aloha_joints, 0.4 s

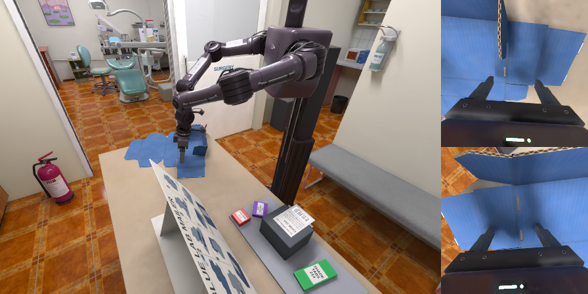R joints 81 19 -116 70 -59 1 145, 531 -125 15, 1 0 -100, 3 100 0, 90. L joints 81 24 -109 75 -60 -8 141, 554 119 44, 14 -2 -99, 0 100 -2, 90. Torso joints 853. Base. Camera 479 922 635, -12 -81 -57, -99 13 2
[1.408, 0.413, -1.895, 1.306, -1.053, -0.143, 2.466, 0.82, 1.421, 0.334, -2.029, 1.221, -1.037, 0.022, 2.526, 0.82, 0.853, 0.000, 0.000, 0.000]

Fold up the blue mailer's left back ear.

[1.405, 0.397, -1.896, 1.141, -0.939, -0.093, 2.343, 0.63, 1.406, 0.331, -2.038, 1.211, -1.025, 0.022, 2.515, 0.82, 0.853, 0.000, 0.000, 0.000]
